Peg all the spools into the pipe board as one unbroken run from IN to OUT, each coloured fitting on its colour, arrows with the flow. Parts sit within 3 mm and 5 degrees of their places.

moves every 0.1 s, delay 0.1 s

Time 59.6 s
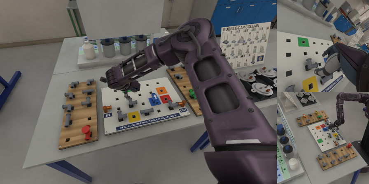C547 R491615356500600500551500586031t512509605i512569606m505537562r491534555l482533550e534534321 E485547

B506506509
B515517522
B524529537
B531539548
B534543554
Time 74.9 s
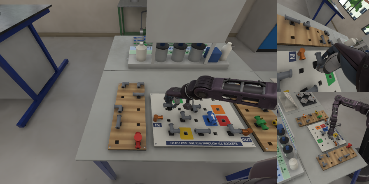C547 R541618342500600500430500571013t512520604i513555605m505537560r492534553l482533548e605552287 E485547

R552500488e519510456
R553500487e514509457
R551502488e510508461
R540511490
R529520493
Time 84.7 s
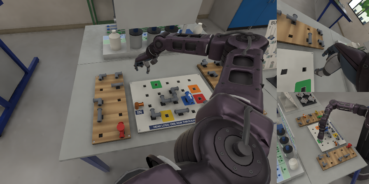C552 R503611379508600499411507545032t512509604i513570605m505537562r492534555l482533550e572550326 E460552

R430495527502506501500
R428495519502505502500
R427495512502505502500
R430496506501505503500
R436496500501504504500e445502504
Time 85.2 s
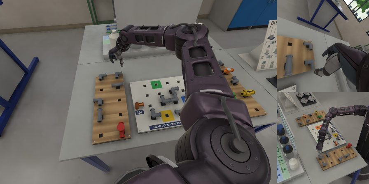C552 R467609390506600500415505553032t512509604i513570605m505537562r492534555l482533550e540549338 E460552

R446497496500503504500e455501499
R457497494500503503500
R469498494500502502500
R482498496501501502500
R493499498
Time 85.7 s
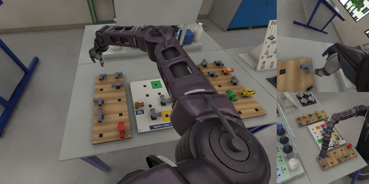C552 R445608388501600499418501557032t512509604i513570605m505537562r492534555l482533550e518550338 E460552

hold
R500499498
hold
hold
R500507499
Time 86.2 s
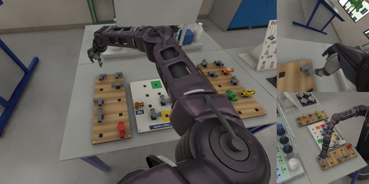C552 R443608388500600500418500557032t512509604i513570605m505537562r492534555l482533550e517550338 E460552

R500517499
R500532498
R501540498500501499500
R501535498
R500520498
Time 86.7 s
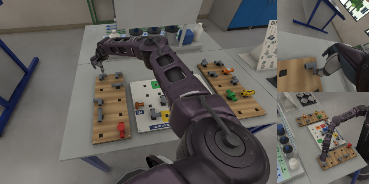C552 R444623388501600500418501557032t512509604i513570605m505537562r492534555l482533550e514559337 E460552

R500508499
hold
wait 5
R500498498
hold
hold
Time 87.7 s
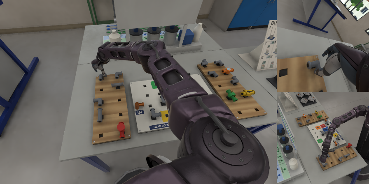C552 R444625388501600500418501558032t512509604i513570605m505537562r492534555l482533550e513561336 E460552

hold
R501506498t500505500i500495500
R501513498
R500514499t500505500i500495500
R500510499t500504500i500495500
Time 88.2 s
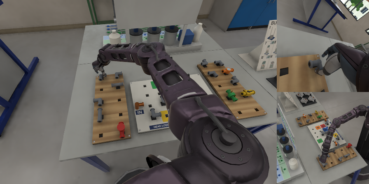C552 R444628388501600500418501558026t512513605i513565605m505537562r492534555l482533550e513562336 E460552

R500505499t500504500i500495500
Rt500504500i500494500
Rt500504500i500494500
Rt500504500i500494500
Rt500504500i500494500
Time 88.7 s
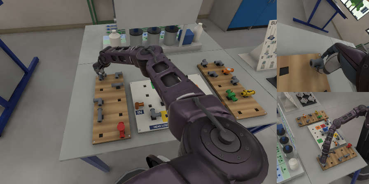C552 R444631388501600500418501558017t512518605i513558606m505537562r492534555l482533550e512564335 E460552

Rt500505500i500494500
Rt500502500i500499500
R500499498t500503499i500496498m500500499l500500499
Rm500500498r500501499
Rt500505499i501493499r500500498l500500498
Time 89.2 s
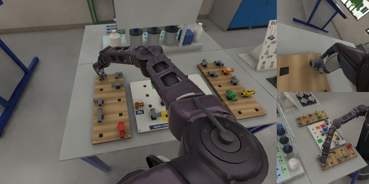C552 R444631388501600500418501558014t513520605i513555605m505537562r492534555l482533550e512564335 E460552

R500495499m500500498
R500490499
R500483499e503487503
R501478498500499500500
R502474497500494500500
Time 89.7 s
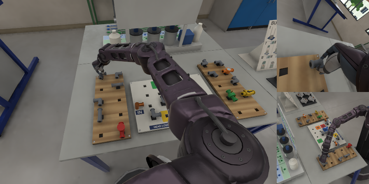C552 R444626388500600500418500557013t512520605i513554606m505537560r492533553l482533548e513562336 E460552

R507474495500489500500
R517477491500484500500
R527482486500481500500
R533489483500480500500
R535495482500481500500
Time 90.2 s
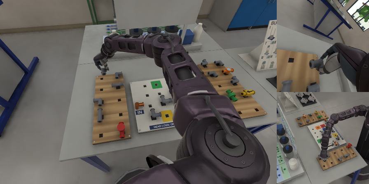C552 R454615383500600501406500533013t512520605i513554606m505537559r492533553l482533548e528556339 E460552

R536499481499480500500
R536500482499480500500e533501497
R536500482499480500500
R536500482500481500500
R536500481500481500500
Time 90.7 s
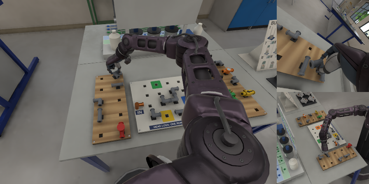C552 R470615376500600500400500503013t512520605i513554606m505537559r492533553l482533548e542557337 E460552

R536500482500480499500
R536500482499480499500
R536500482499480499500
R536500481499480500500
R536499482500480500500
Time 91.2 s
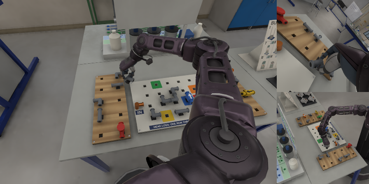C552 R489615367501600501405501468013t512520605i513554606m505537559r492533553l482533548e556558334 E460552

R536499482500481499500
R535500482499481499500
R535503483499481499500
R533508484500480500500
R525514487500480500500e505499497
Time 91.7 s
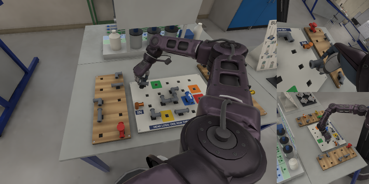C552 R507616359500600501421501438013t512520605i513554606m505537559r492533553l482533548e566557329 E460552

R516519491500481499500
R507517496500484499500t501505499i500496498r500501499l501501499
R503513498500487499500
R500506499500493500500
hold
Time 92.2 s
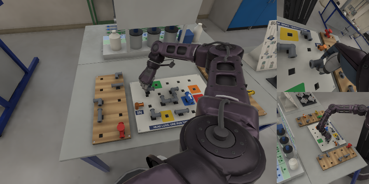C552 R513624356500600501442501418013t513520605i513554605m505537560r492534552l482534547e565559329 E460552

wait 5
R500500499
hold
hold
hold
R499500499501500499500
R498501499502500498500
R498501499504500497500
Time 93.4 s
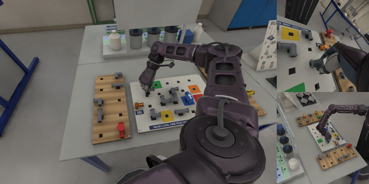C552 R513625356501600502442502418013t513520605i513554605m505537560r492534552l482534547e565559330 E460552

R499501499504500497500
R499502498503501498500
R499504498
R500505499
R500505500
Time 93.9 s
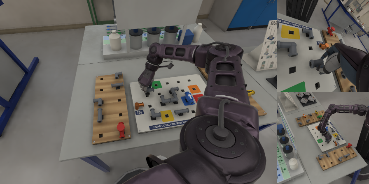C552 R513626356504600506442508419013t513520605i513554605m505537560r492534552l482534547e565559329 E460552

R499506499
R499505499
R499503499
R500502499
R500502499
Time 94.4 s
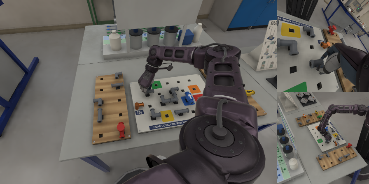C552 R513629356504600506442507419013t513520605i513554605m505537560r492534552l482534547e564560330 E460552

R500503499
R499504499
R499505499
R500503499
R500501499
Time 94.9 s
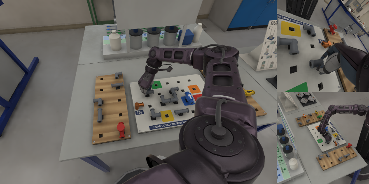C552 R513631356504600506442507419013t513520605i513554605m505537560r492534552l482534547e564561330 E460552

hold
hold
R499500499t500503500i500497500
Rt500501500i500499500
R500500499t500498500i500502500
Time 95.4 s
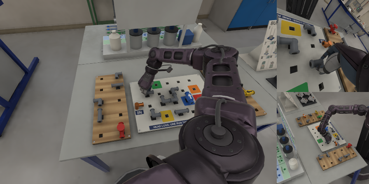C552 R513631356504600506442507419014t513519605i513554605m505537560r492534552l482534547e564561330 E460552

Rt500496500i500504500
R500496499t500492500i500510500
R499491499t500488500i500514500m500500501r500500502l500500501
R499483499t500492500m500500502l500499502
R498478499t500497500
R488477497i500502500m500500502r500500501
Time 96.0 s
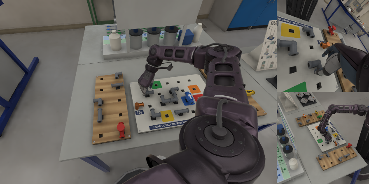C552 R513627356504600506442508419032t512508605i513569605m505537561r492534554l482533548e565560329 E460552

R474480494499499500500r500500501l500500501
R458488491e478500511
R447495489499500501500e471500513
R442499488499500501500
R442499487498500501500
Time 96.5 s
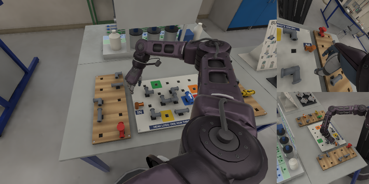C552 R495620352504600505442506418032t512509605i513570605m505537562r492534555l482533550e558558333 E460552

R442500487
R442500487499500502500
R442500487499500502500
R444500488499500502500e454505503
R451505489499500501500e457505500
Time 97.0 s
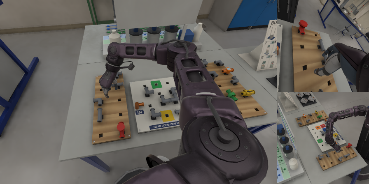C552 R465620346502600502443503418032t512509605i513570605m505537562r492534555l482533550e536562338 E460552

R460509491499500501500e464507497
R475512493e475508497
R488512497500500502500
R497508498
R500503499500500501500
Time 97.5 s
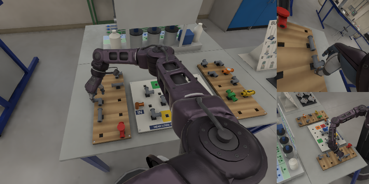C552 R451625343500600500443500418032t512509605i513570605m505537562r492534555l482533550e520565337 E460552

hold
hold
hold
R500506499t500504500i500495500
R500513499500499500500
R500514499i500495500
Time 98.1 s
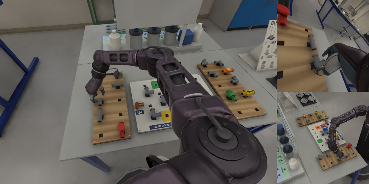C552 R451627343500600500443500418029t512511605i513567605m505537562r492534555l482533550e519566337 E460552

R500510499t500504500i500495500
Rt500504500i500495500
R500501499t500504500i500495500
Rt500505500i500495500
Rt500505500i500494500
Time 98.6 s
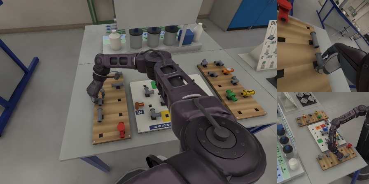C552 R451631343500600500443500418020t513516605i513560605m505537562r492534555l482533550e518569336 E460552

Rt500506500i500494500
Rt500506500i500494500
Rt500502500i500497500
Rt500504499i500496499m500500499r500500499
Rm500500498l500500499
Rr500500498l500500498
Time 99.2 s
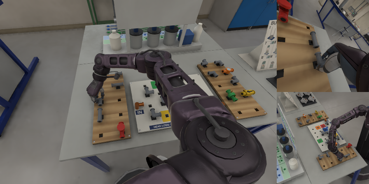C552 R451631343500600500443500418013t513520605i512555606m505537562r492534555l482533550e518569336 E460552

R500496499m500500498
R500491498
R500483498
R501477498
R506472499
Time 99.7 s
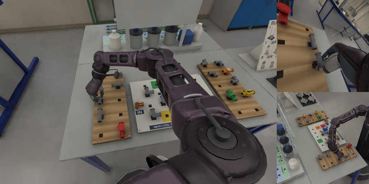C552 R451627343500600500443500417013t513520605i512555606m505537560r492534553l482533548e519567336 E460552

R514470498
R530476496e535484504
R545485495e546487502
R553493495500500499500
R555498494
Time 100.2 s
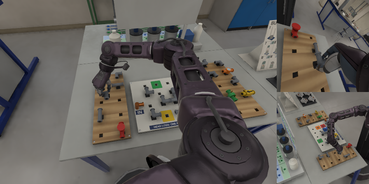C552 R465616342500600500443500418013t513520605i512555606m505537560r492534553l482533548e533560338 E460552

R555500494
R555500494
R555500494
R555500494
R554500495
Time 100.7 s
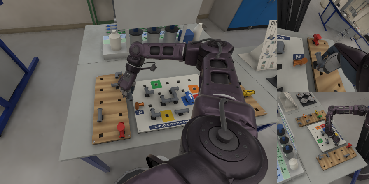C552 R496616340500600501443501418013t513520605i512555606m505537560r492534553l482533548e563557331 E460552

R552502495
R543511495
R530519496
R516521499
R506517500
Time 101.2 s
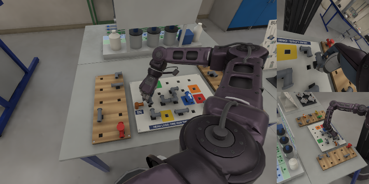C552 R515622338500600500443500418013t513520605i512555606m505537560r492534553l482533548e576556323 E460552

R501509499
hold
R500499499501501500500
hold
hold
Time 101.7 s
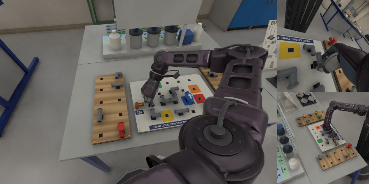C552 R516624338500600501443501418013t513520605i512555606m505537560r492534553l482533548e576556323 E460552

hold
R499500500
R499501500
R499502500
R499504500
R500505499
R500506499
